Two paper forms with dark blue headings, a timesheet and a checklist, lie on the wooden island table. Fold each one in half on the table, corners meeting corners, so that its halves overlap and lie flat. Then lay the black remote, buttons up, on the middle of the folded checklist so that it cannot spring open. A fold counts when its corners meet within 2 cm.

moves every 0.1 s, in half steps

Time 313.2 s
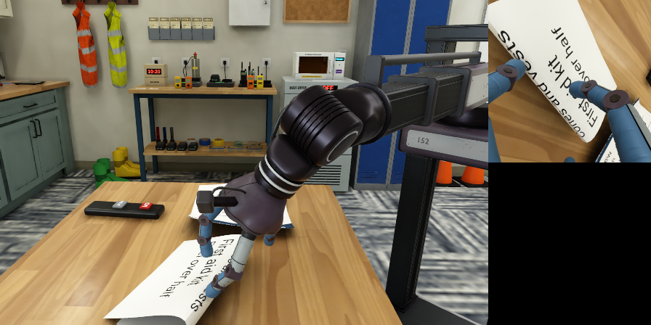C518 R490573365447582521493472596103t500440647i507504647m404556628e540523370

R500500500
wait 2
Rt500500502i506503500m510494509
Rm512493510
Rt500499502i506503500m512493510
Rt500496501i506503499m511493508
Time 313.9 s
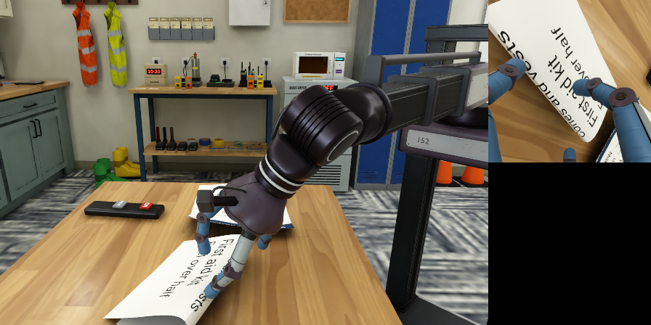C518 R490573365447582521493472596100t500440649i512507647m414550637e540523370

Rt500495501i506504500m510494507
Rt500495500i506504499m510494506
Rt500494500i508505501m509495506
Rt500494500
Rt500494500
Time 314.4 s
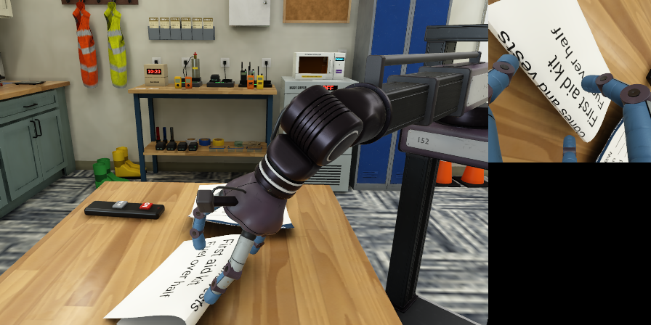C518 R490573365447582521493472596103t500431649i521512646m427542646e540523370

Rt500494499
Rt500494499
Rt500494499
Rt500495499
Rt500495499
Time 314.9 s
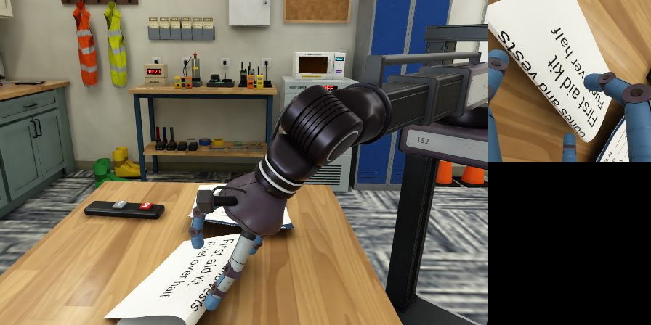C518 R490573365447582521493472596109t500422648i523513647m429541647e540523370

R496498500501500503500t500494499
R492494503503500506500t500495499
R486488506504500509500t500496499
R480486508505502512500
R475488509t500500499
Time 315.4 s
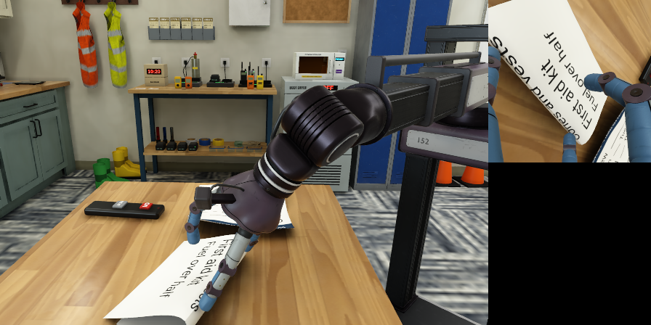C518 R488572366443579522495469595114t500414646i523513647m429541647e540523370

R472496510t500501500
R472502510499500497500
R477508508497500492500t500501500
R488516505496500486500
R500520500493500483500
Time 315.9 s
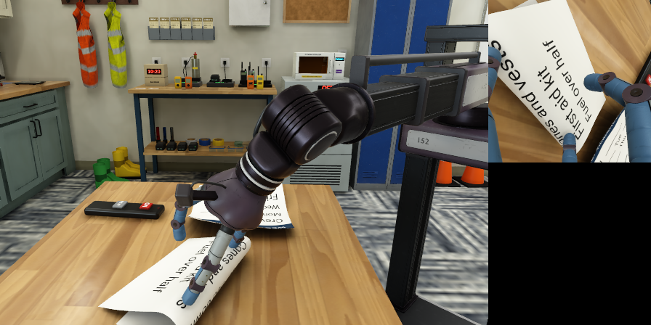C518 R483572367445580522495470595112t500416646i523513647m429541647e534523372

R506524497493498483500
R512522495491500482500t500499500
R509518496493500483500
R508514497496500486500
R503508499497500492500
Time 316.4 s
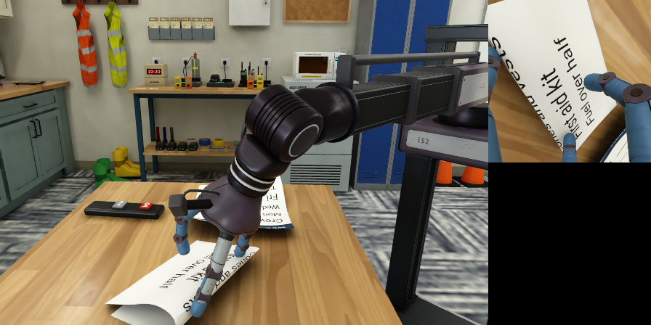C518 R485577367455588518491476597113t500415646i523513647m429541647e530523373

hold
hold
hold
hold
R503496504494500506500
R504492505488498510500
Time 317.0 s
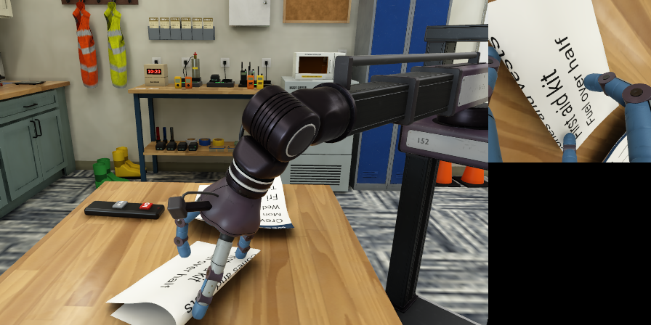C518 R485577366456588517491477597113t500415646i523513647m429541647e530523374

R508490506484498514500
R506488506483498516500
R506488506483498516500
R506486506484498514500
R504490505488498510500
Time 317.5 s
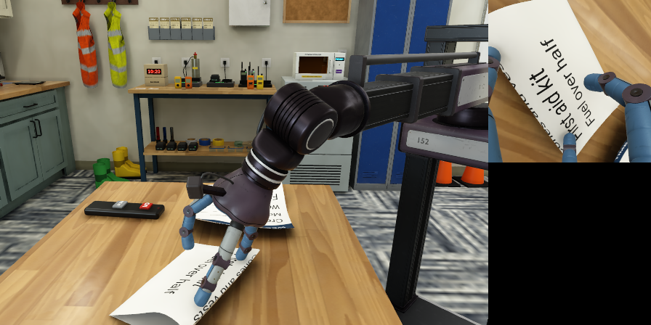C518 R486575367446584505492489599113t500415646i523513647m429541647e537523382

hold
R500498500499500502500
hold
hold
hold
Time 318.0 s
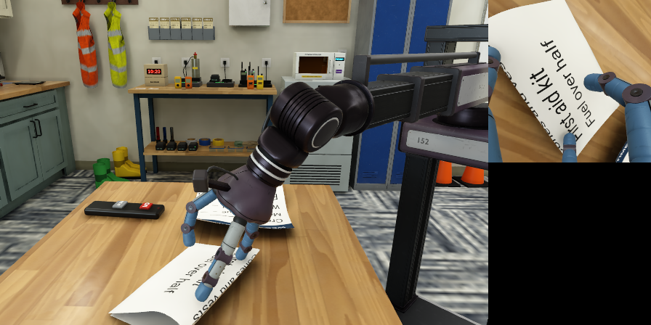C518 R486574368444583503491491599113t500415646i523513647m429541647e539523383

R496500503500508500500
R494500508498518499500
R490500511497524501500
R490500511497526501500
R489498512499526502500
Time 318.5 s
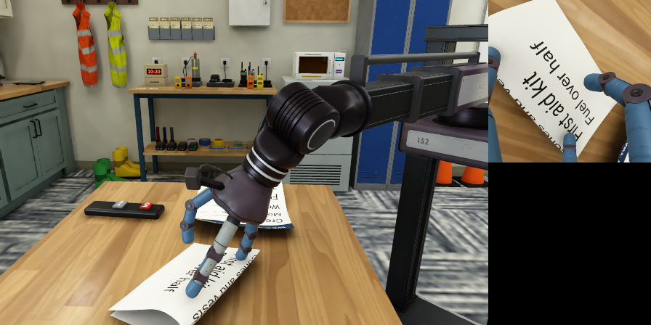C518 R485574369445583509504492600113t500415646i523513647m429541647e537523381

R492498511499524502500
R494498508499518502500
hold
hold
hold
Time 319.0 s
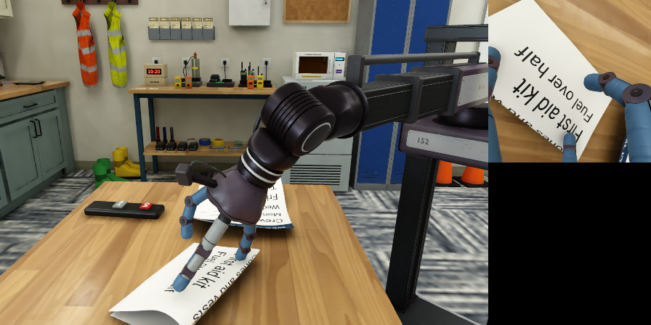C518 R484574371445582515516493598113t500415646i523513647m429541647e535523379

hold
R501504498503498495500
R499508497505496491500
R497514494506496485500
R496516491508494481500
R496518491509494478500
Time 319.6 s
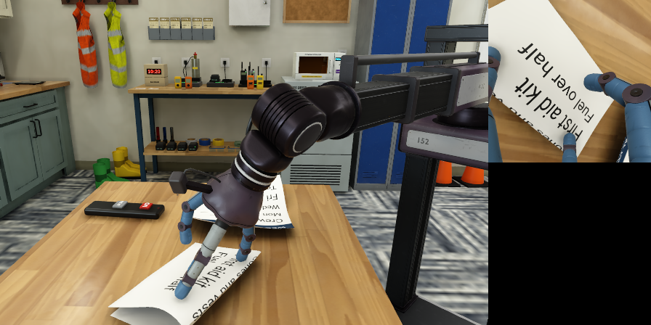C518 R484576370451586516512488599113t500415646i523513647m429541647e532523377

R497518489510492476500
R498518490506494476500
R503520490500494475500
R504520493495496475500
R506518494493496474500
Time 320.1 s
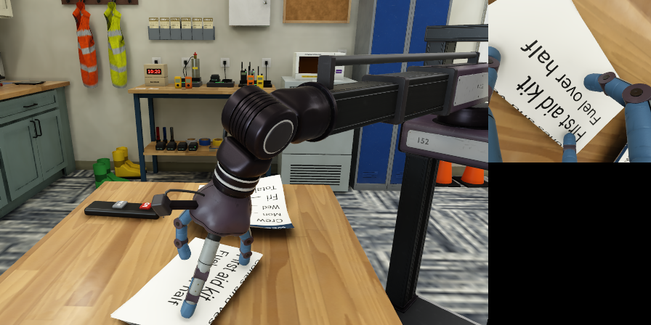C518 R484580368467593517505484599113t500415646i523513647m429541647e523523375

R503516495492498476500
R502514496491498475500
R501512498488500476500
R500510500487500477500
R499506502490500481500
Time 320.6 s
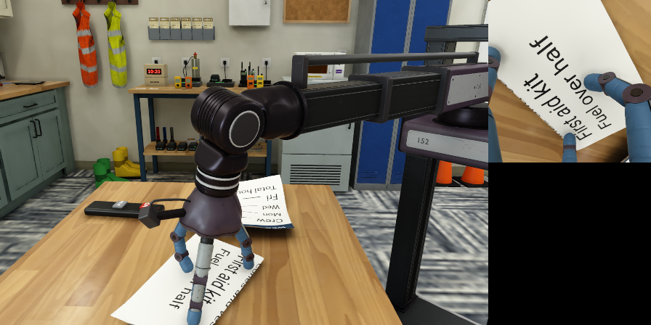C518 R485584367485598509501491600113t500415646i523513647m429541647e514523378

R499504502492500485500
hold
hold
hold
hold
R500508500e500508500
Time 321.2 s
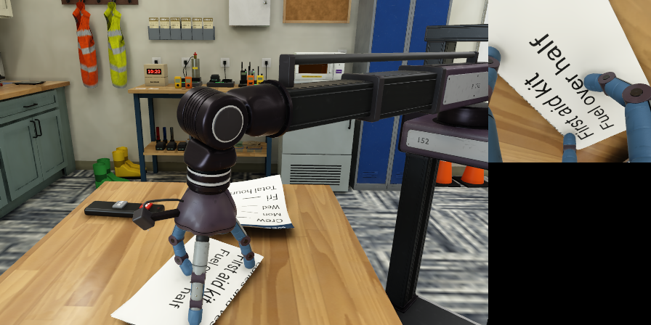C518 R485584367492599506501495600113t500415646i523513647m429541647e510523379

R500514500e500514500
R500516500e500516500
hold
hold
hold
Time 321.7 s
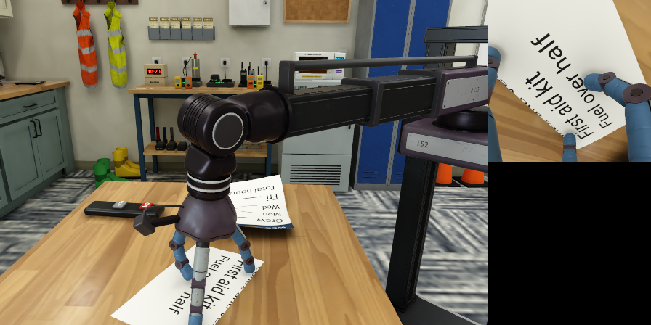C518 R485586367492599506501494600113t500415646i523513647m429541647e510525379

hold
hold
R500502500
hold
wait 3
R499502497
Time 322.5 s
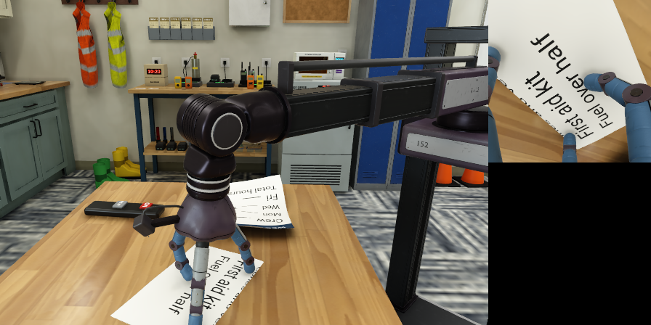C518 R485586367492600505501495600113t500415646i523513647m429541647e510525380

hold
R501504498
hold
hold
hold
R498500499
